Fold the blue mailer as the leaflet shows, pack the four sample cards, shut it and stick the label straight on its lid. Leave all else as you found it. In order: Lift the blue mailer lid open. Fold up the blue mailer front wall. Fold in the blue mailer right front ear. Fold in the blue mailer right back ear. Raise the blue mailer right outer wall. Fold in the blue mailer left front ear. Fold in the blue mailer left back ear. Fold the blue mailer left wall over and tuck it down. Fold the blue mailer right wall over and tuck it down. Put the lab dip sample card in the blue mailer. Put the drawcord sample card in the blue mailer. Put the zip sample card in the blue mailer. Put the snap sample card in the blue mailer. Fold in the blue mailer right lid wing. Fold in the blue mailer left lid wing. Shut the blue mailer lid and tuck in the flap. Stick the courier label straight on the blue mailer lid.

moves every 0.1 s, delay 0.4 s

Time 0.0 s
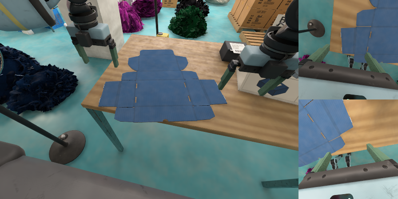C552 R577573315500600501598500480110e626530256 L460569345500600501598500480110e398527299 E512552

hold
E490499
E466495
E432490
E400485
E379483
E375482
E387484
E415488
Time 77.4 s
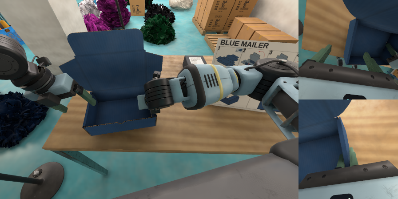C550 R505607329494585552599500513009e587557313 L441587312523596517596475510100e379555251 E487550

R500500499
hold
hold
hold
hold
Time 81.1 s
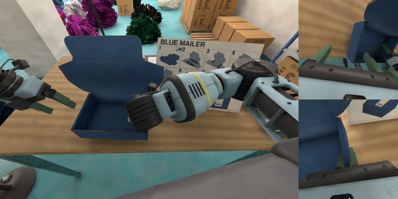C550 R502608317503585552600499497009e573558314 L429587310535592516594465497100e371556238 E487550

B491463496
B491465497
B492466497
B492467497
B493469497
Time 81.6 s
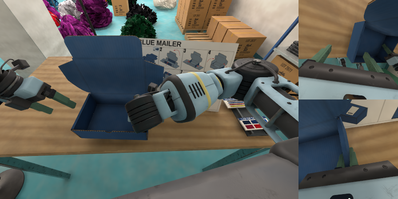C550 R502608317502585552600499497009e573558315 L429587310534593516594466497100e371556238 E487550

B493471497
B494473497
B494475498
B494478498
B495480498
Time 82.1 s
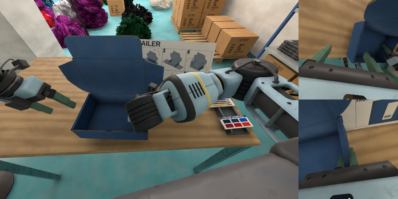C550 R502608317502585552600499497009e573558315 L429586310534593516594466497100e371556238 E487550

B496483498
B497485499
B497488499
B498491499
B498494499
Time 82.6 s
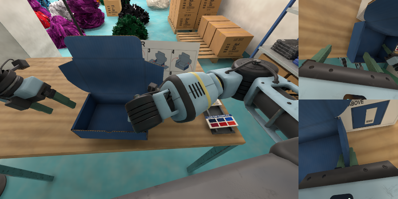C550 R502608317502585552600499497009e573558315 L429586310534593516594466497100e371556238 E487550

B499496500
hold
hold
hold
hold
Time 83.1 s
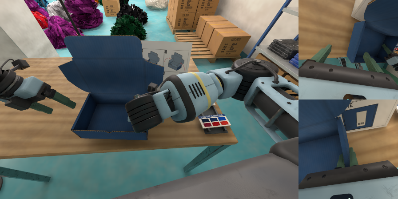C550 R502608317502585552600499497009e573558315 L429587310534593516594466497100e371556238 E487550

hold
R499509500
R497518499
R497521499
R498519499
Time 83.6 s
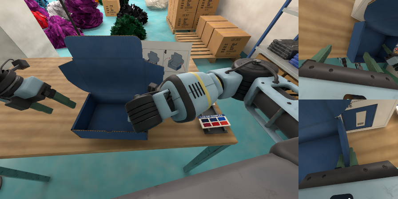C550 R502608317503585552600499497009e573558315 L429587310535592516594465497100e371556238 E487550

R499515499
R499510500
R499505500
R500502500
hold
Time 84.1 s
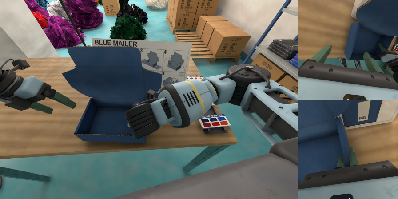C550 R501616317503585552600499497009e572563314 L429587310535592516594465497100e371556238 E487550

hold
R499497500501500500531 L487503495495502493460
R497492499 L473507490491505486460
R497479498497500500500e499486503 L468508489490505484460
R499467497491499500540e505479504 L473506490491505486460
R506456496487497500540e513470504 L485503494494503492460
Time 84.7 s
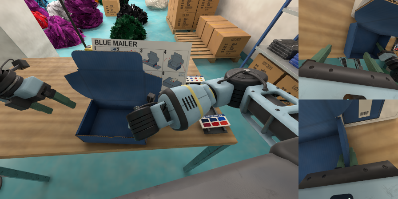C550 R501619317502585552600500497009e573565313 L429587310535592516594465497100e371556238 E487550

R513453495485492499538e524461503 L496502498497501497460
R527469497488482498500e542470497 L501500500500500500464
R542490499493472497500
R549501501496467497500
R550504501496467497500
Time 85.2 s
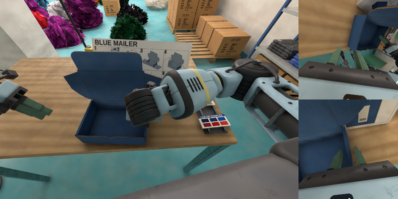C550 R501605315501591542600499499043e575556315 L416590305556583499583444497036e369559232 E487550

R549504501496467496500
R549504501497467496500 L499500500
R549504501497467497500
R550504500497466497500
R550504500497466496500
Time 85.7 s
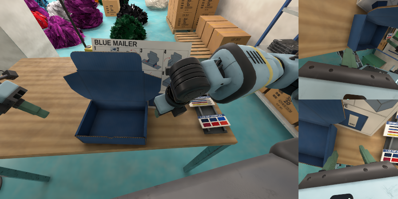C550 R523598315489596527588497547067e605549307 L416590306556583499583444497000e369559232 E487550

R550504501497467496500
R550504501497467497500
R549504500497467497500
R543503500497471497500
R533503501498478497500
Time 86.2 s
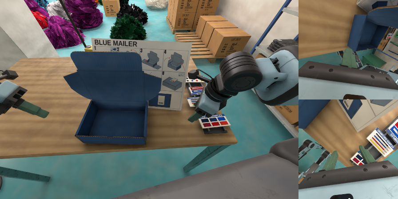C550 R550600315483598513543496590067e633549286 L416590306556583499583444497000e369559232 E487550

R519502501499487498500
hold
hold
hold
R501512500
